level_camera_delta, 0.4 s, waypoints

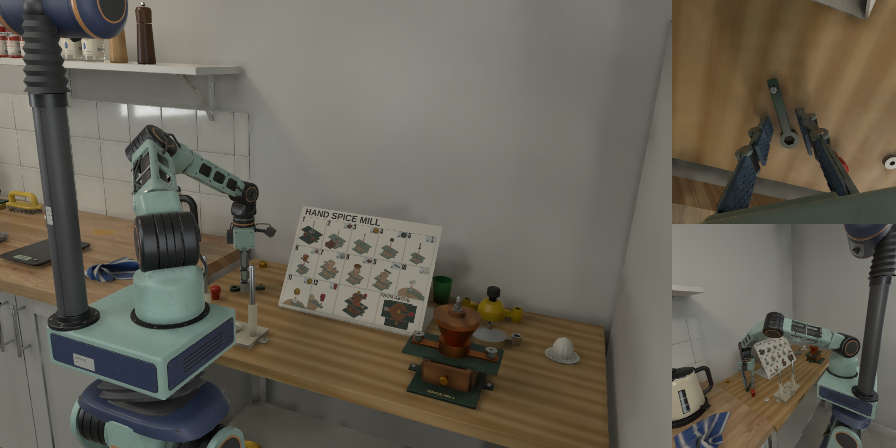R -256 678 1579, 0 100 0, 14 0 -99, 38. Base. Camera 706, 1 29 96, 100 -3 0

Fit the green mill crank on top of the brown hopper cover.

R500506500500500500497 B500500500
